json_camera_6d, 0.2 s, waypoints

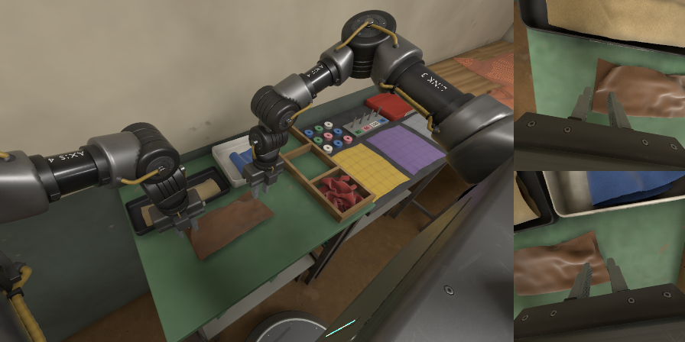R 10 63 705, -8 70 71, 81 -37 46, 28. L -182 153 605, 1 65 76, 86 -39 32, 29. Base. Camera 615, 5 -67 -74
{"right": {"position": [0.010, 0.063, 0.705], "rotation": [-0.578, -0.616, 0.535, 0.812, -0.365, 0.455], "gripper": 0.028}, "left": {"position": [-0.182, 0.153, 0.605], "rotation": [-0.504, -0.656, 0.562, 0.864, -0.387, 0.323], "gripper": 0.029}, "base": [0.000, 0.000, 0.000]}

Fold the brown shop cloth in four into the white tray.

{"right": {"position": [0.011, 0.066, 0.701], "rotation": [-0.578, -0.615, 0.536, 0.812, -0.370, 0.452], "gripper": 0.028}, "left": {"position": [-0.179, 0.155, 0.603], "rotation": [-0.541, -0.634, 0.552, 0.841, -0.410, 0.354], "gripper": 0.029}, "base": [0.000, 0.000, 0.000]}
